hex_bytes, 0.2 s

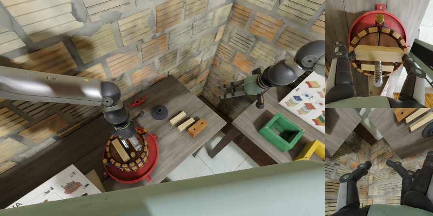R 363 538 437, -3 91 42, -100 0 -7, 34, tips 0 -27 145, 23 103 129, 0 25 146, -23 98 133. L -146 661 264, 4 100 2, 62 -1 -78, 109, tips 0 65 146, 23 -84 143, 0 -62 147, -23 -77 145. Base. Camera 867, 0 84 54, 100 0 0

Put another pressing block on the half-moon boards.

800800800800800800B938008008008008008008008008008008008007FA7FD88480A7F27F23FD800800800800800800800800800800800800800800800
